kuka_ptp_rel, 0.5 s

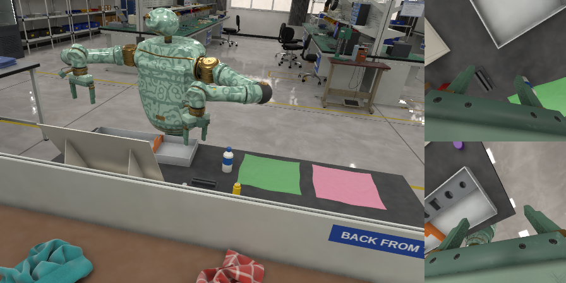R joints 89 59 -69 121 140 -131 110, 415 -260 1019, 0 0 -100, -1 -100 0, 110. L joints 74 76 -66 127 123 -113 -30, 382 340 953, 0 -1 -100, -90 44 -1, 79. Torso joints 300. Base. Camera 1395 884 1531, -81 -37 -45, -45 89 7

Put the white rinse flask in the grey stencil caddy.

L: PTP_REL {A1 -4.41, A2 21.96, A3 -0.22, A4 -0.04, A5 -1.73, A6 14.05, A7 -7.24}
